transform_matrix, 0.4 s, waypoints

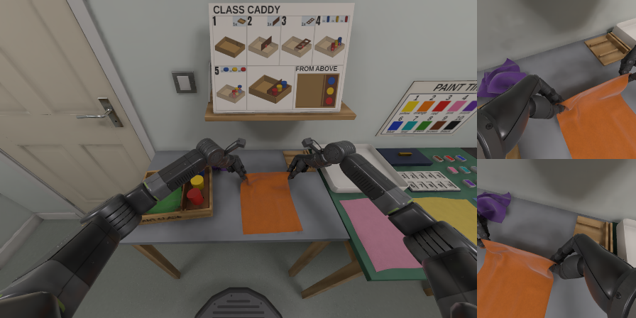R 551 -218 72, -22 48 -85, 97 -1 -25, 0, tips 14 39 125, 24 47 125, 7 49 126, -10 43 56, -22 42 50. L 548 -21 72, -25 -48 -84, -97 5 25, 0, tips 16 -39 126, 25 -49 125, 7 -49 127, -10 -43 56, -22 -42 51. Base. Head 0 42. Camera 96 -1 611, 72 0 -70, 0 -100 0
right matrix: 0.127 0.967 -0.219 0.551 0.876 -0.006 0.483 -0.218 0.466 -0.253 -0.848 0.072; gripper: 0.000; thumb: 0.014 0.039 0.125; index: 0.024 0.047 0.125; middle: 0.007 0.049 0.126; ring: -0.010 0.043 0.056; little: -0.022 0.042 0.050
left matrix: 0.082 -0.966 -0.246 0.548 -0.875 0.048 -0.481 -0.021 0.477 0.255 -0.841 0.072; gripper: 0.000; thumb: 0.016 -0.039 0.126; index: 0.025 -0.049 0.125; middle: 0.007 -0.049 0.127; ring: -0.010 -0.043 0.056; little: -0.022 -0.042 0.051
base: 0.000 0.000 0.000
head: -0.001 0.732

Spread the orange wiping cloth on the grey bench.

right matrix: 0.172 0.965 -0.197 0.508 0.861 -0.050 0.506 -0.223 0.478 -0.257 -0.840 0.114; thumb: 0.016 0.053 0.121; index: 0.022 0.043 0.123; middle: 0.006 0.044 0.123; ring: -0.011 0.043 0.056; little: -0.021 0.042 0.050
left matrix: 0.066 -0.963 -0.262 0.505 -0.864 0.076 -0.498 -0.026 0.499 0.259 -0.827 0.114; thumb: 0.016 -0.053 0.121; index: 0.022 -0.043 0.123; middle: 0.006 -0.042 0.123; little: -0.021 -0.041 0.052
